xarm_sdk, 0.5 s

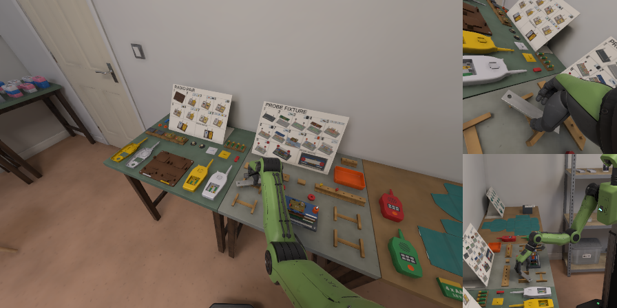R 644 -90 57, 0 0 -100, 98 18 0, 40, tips 15 19 124, 23 74 125, 7 74 125, -10 40 65. Base. Camera 133 2 699, 73 2 -69, 2 -100 0
arm.set_servo_cartesian([644.3, -90.1, 56.9, 179.9, 0.0, 100.1])
arm.set_gripper_position(352)
arm.move_thumb(14.9, 19.5, 124.3)
arm.move_index(23.5, 74.2, 125.1)
arm.move_middle(6.6, 74.3, 125.0)
arm.move_ring(-10.0, 39.9, 65.2)
base.move(0.0, 0.0, 0.0)

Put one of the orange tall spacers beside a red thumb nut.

arm.set_servo_cartesian([582.6, -142.7, 118.0, 179.8, 0.0, 92.4])
arm.set_gripper_position(285)
arm.move_thumb(14.9, 23.9, 123.8)
arm.move_index(23.5, 72.7, 125.1)
arm.move_middle(6.6, 72.8, 125.0)
arm.move_ring(-9.9, 39.9, 65.3)
